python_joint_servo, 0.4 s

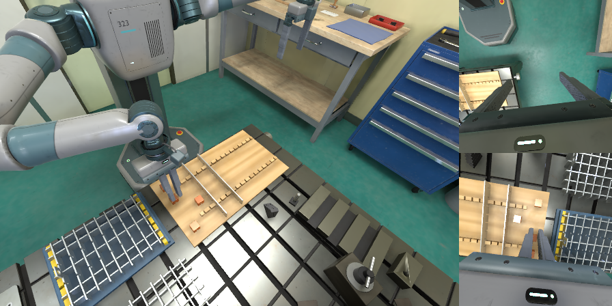R joints 82 45 -84 113 -107 89 69, 611 -226 97, 21 -1 -98, -3 -100 1, 13. L joints 119 72 -96 111 -74 107 -139, 480 449 300, 0 0 -100, 0 100 0, 128. Torso joints 584. Base. Camera 907 -340 662, -42 48 -77, 69 72 8
right.servo_j([1.432, 0.789, -1.459, 1.972, -1.864, 1.549, 1.207])
right.gripper.move(0.013)
left.servo_j([2.069, 1.254, -1.668, 1.942, -1.284, 1.862, -2.418])
left.gripper.move(0.128)
torso.move(0.584)
base.move(0.000, 0.000, 0.000)

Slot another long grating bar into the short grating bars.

right.servo_j([1.413, 0.612, -1.500, 2.027, -2.115, 1.551, 1.440])
left.servo_j([2.071, 1.253, -1.667, 1.942, -1.283, 1.863, -2.418])
